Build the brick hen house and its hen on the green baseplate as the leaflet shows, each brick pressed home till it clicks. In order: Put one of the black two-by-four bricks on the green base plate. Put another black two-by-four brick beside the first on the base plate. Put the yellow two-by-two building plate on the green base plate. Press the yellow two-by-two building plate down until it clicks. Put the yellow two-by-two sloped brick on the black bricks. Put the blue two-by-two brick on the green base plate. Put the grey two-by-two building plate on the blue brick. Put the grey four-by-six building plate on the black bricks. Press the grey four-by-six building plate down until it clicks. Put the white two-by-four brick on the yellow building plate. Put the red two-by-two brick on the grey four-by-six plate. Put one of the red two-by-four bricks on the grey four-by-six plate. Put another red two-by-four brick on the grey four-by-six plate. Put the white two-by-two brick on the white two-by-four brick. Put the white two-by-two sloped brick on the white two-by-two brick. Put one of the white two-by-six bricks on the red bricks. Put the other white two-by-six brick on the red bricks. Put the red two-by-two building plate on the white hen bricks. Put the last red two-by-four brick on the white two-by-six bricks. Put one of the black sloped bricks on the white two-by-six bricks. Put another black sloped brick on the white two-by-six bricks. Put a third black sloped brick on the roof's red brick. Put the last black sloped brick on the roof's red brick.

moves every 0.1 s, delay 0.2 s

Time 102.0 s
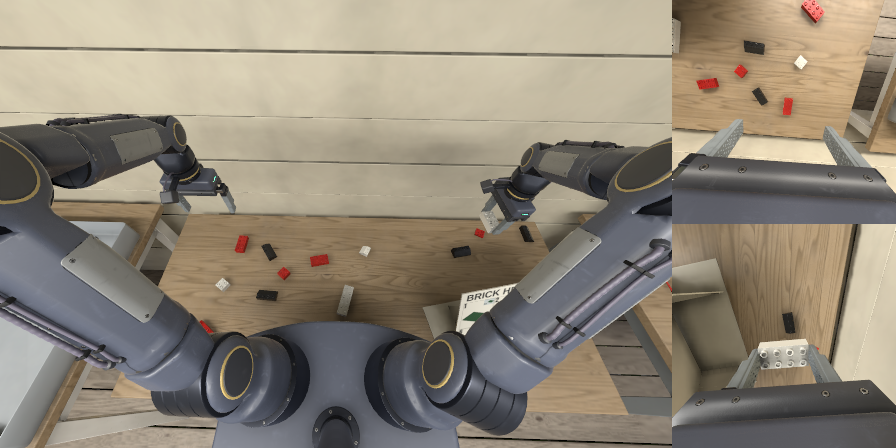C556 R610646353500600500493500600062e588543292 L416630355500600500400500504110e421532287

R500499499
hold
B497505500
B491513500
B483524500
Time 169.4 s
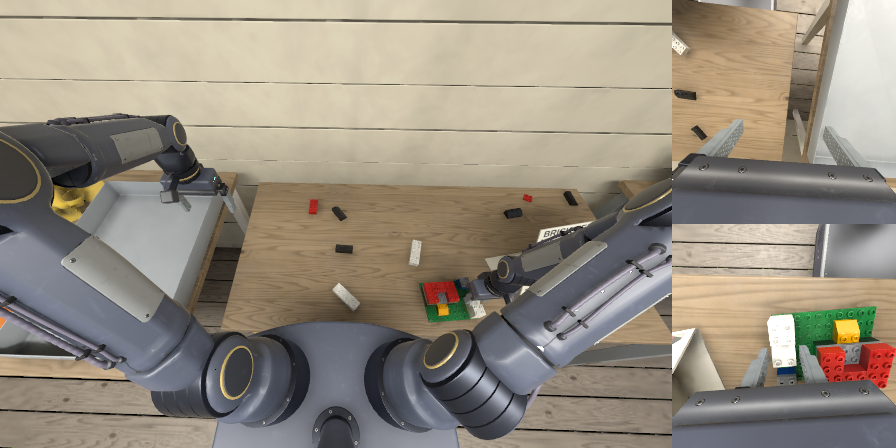C556 R607691310500600500400500494050e604556291 L416630355500600500400500504110e421532287

R464468502500495500500
R447481502500491500500e471481508
R437493503500487500500
R435502502500485500500
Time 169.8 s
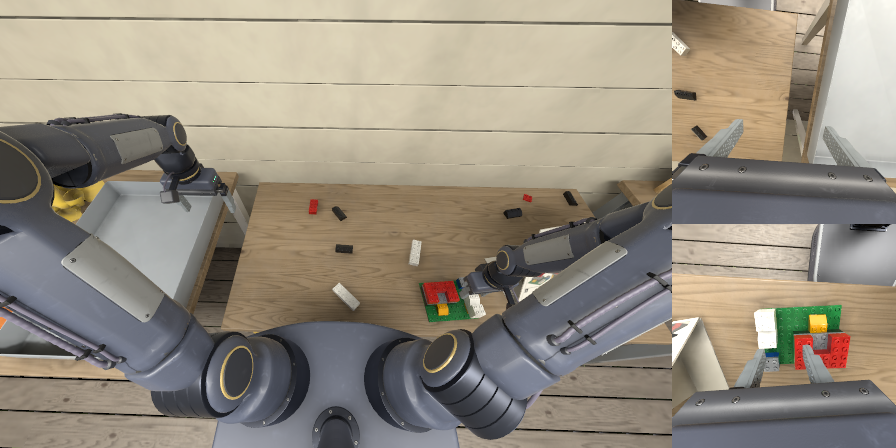C556 R593679311500600500401500486050e595545288 L416630355500600500400500504110e421532287

R437508502500485500500
R436510502500485500500
R437510503500485500500
R436510503500484500500
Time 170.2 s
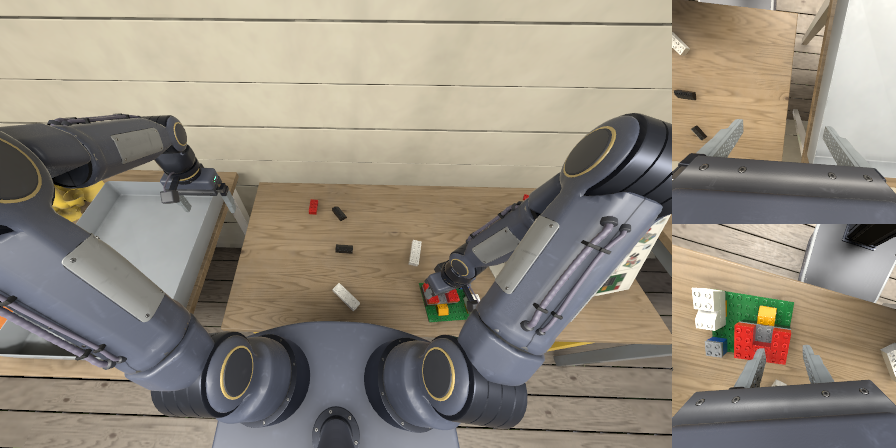C556 R567681313500600500406501466050e570545307 L416630355500600500400500504110e421532287

R435511503500484501500
R435511503500484501500
R436511503500484501500
R435511502500485500500
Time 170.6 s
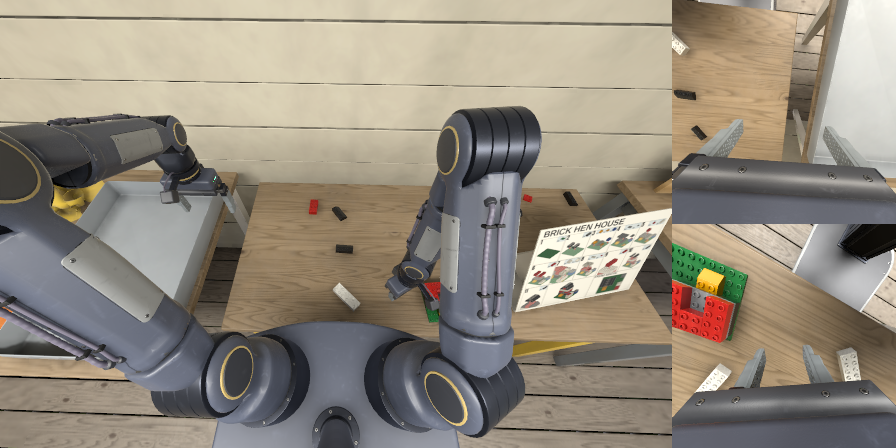C556 R540686315500600500416500445050e539549315 L416630355500600500400500504110e421532287

R438511502500488500500
R442510502500491501500
R459507501
R473504501500498501500
